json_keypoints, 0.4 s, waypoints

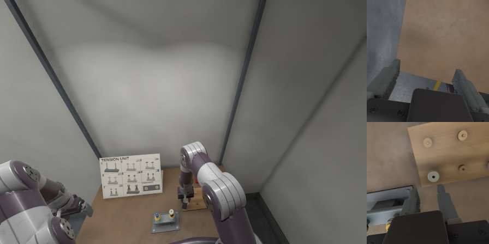R 389 -117 102, 0 0 -100, -13 -99 0, 33. L 380 429 237, 0 0 -100, 0 -100 0, 94. Base. Camera 30 -19 959, 81 -19 -56, -23 -97 0
{"right": {"points": [388.9, -116.7, 221.5, 392.5, -90.9, 101.4, 385.9, -143.2, 101.6]}, "left": {"points": [380.4, 428.9, 357.4, 380.1, 371.7, 237.5, 380.1, 485.7, 237.3]}, "base": [0.0, 0.0, 0.000]}

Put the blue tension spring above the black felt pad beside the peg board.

{"right": {"points": [367.2, -30.9, 291.7, 369.5, -6.7, 171.6, 363.2, -56.0, 171.8]}, "left": {"points": [380.3, 429.5, 357.3, 380.0, 372.2, 237.4, 380.0, 486.2, 237.2]}, "base": [-0.1, 0.0, 0.000]}
